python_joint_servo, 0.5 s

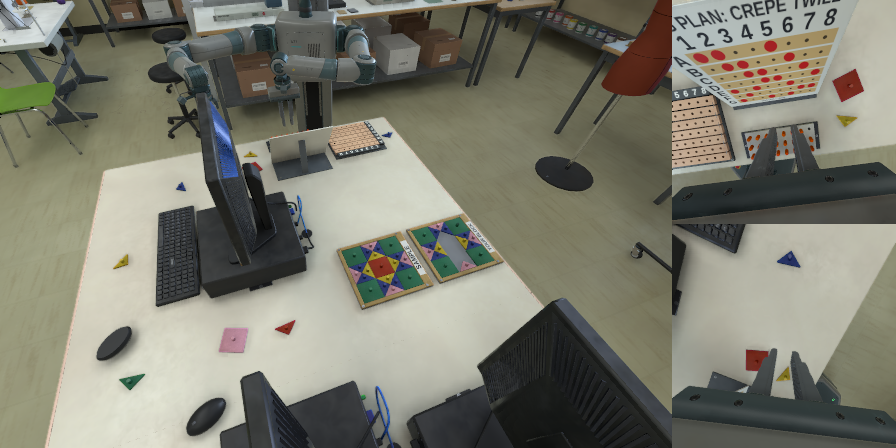R joints 96 49 -89 88 -87 95 -88, 662 -361 177, 1 1 -100, -80 -60 -1, 26. L joints 94 9 -84 97 94 -96 109, 543 -61 179, 0 0 -100, 35 -94 0, 26. Torso joints 590. Base. Camera 1821 199 959, -65 -2 -76, -3 100 0
right.servo_j([1.669, 0.861, -1.550, 1.532, -1.515, 1.656, -1.539])
right.gripper.move(0.026)
left.servo_j([1.633, 0.157, -1.474, 1.700, 1.642, -1.670, 1.910])
left.gripper.move(0.026)
torso.move(0.590)
base.move(0.000, 0.000, 0.000)

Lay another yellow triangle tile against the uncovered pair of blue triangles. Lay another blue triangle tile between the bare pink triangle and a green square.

right.servo_j([1.670, 0.861, -1.550, 1.536, -1.516, 1.658, -1.534])
left.servo_j([1.634, 0.161, -1.472, 1.706, 1.642, -1.669, 1.913])
base.move(0.059, -0.072, 0.027)
